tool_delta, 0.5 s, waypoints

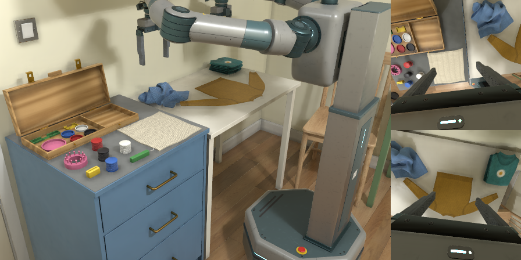R 137 516 2070, 0 100 0, 64 0 77, 128. L -163 473 1553, 0 100 0, 63 0 77, 128. Base. Camera 1548, 0 46 89, 100 -1 0

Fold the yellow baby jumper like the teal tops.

R505503504500500500500 L506504502500500500500 B571460505
